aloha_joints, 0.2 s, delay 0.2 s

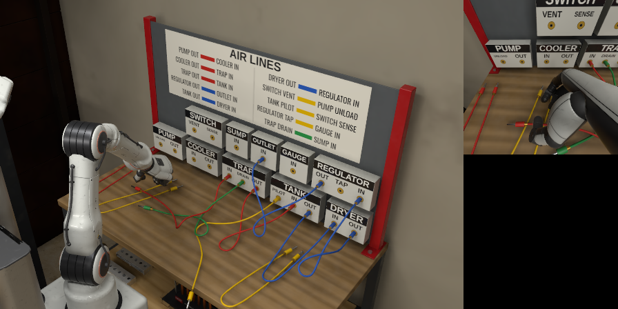R joints -27 13 121 -26 6 77, 600 321 89, 5 54 -84, 95 -27 -12, 22, tips 24 36 155, 24 97 156, 9 62 105, -14 57 94, -30 55 85. Torso joints 439. Base. Camera -510 -989 1251, 66 53 -53, 62 -78 0
[-0.471, 0.219, 2.104, -0.446, 0.110, 1.351, 0.16, 0.024, 0.036, 0.155, 0.024, 0.097, 0.156, 0.009, 0.062, 0.105, -0.014, 0.057, 0.094, -0.030, 0.055, 0.085, 0.439, 0.000, 0.000, 0.000]

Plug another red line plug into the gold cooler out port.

[-0.546, 0.331, 2.127, -0.173, -0.171, 1.069, 0.16, 0.024, 0.036, 0.155, 0.024, 0.097, 0.156, 0.009, 0.062, 0.105, -0.014, 0.057, 0.093, -0.030, 0.055, 0.085, 0.439, 0.000, 0.000, 0.000]
